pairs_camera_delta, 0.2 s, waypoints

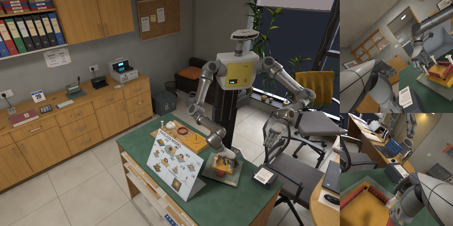R 400 346 1390, 10 83 55, 92 13 -37, 39, tips 14 25 134, 26 80 135, 6 81 135, -11 43 71. L 648 198 1354, -24 93 26, 64 -5 77, 104, tips 9 10 133, 25 -112 135, 6 -113 135, -11 -113 131. Base. Camera 1183, -5 -83 -56

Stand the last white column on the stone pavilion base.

R: position x=+0 y=+0 z=+0 grip=+1 thumb thumb_x=+0 thumb_y=-2 thumb_z=+0 index index_x=-1 index_y=-1 index_z=+1 middle middle_x=+0 middle_y=-1 middle_z=+1 ring ring_x=+0 ring_y=+0 ring_z=+0 | L: thumb thumb_x=+0 thumb_y=+0 thumb_z=+0 index index_x=+0 index_y=+0 index_z=+0 middle middle_x=+0 middle_y=+0 middle_z=+0 | base forward=+0 left=+0 turn_left=+0.0
